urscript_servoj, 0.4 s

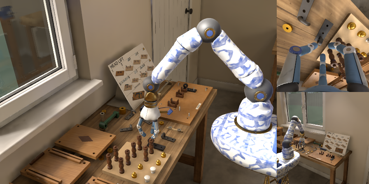R joints -16 35 7 107 1 36 -69, 482 193 75, 1 10 -100, 0 100 10, 34, tips 0 -25 147, 22 13 147, -22 12 147. Torso joints 519. Base. Camera -14 1174 893, 43 -77 -47, -88 -46 -5
servoj([-0.2792, 0.6100, 0.1292, 1.8605, 0.0236, 0.6306, -1.2035])
rq_move(193)
set_thumb([0.000, -0.025, 0.147])
set_index([0.022, 0.013, 0.147])
set_middle([-0.022, 0.012, 0.147])
set_torso([0.519])
set_base([0.000, 0.000, 0.0000])

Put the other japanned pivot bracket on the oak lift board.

servoj([-0.2731, 0.6494, 0.1285, 1.8650, 0.0196, 0.5877, -1.2089])
set_base([0.000, 0.000, 0.0003])
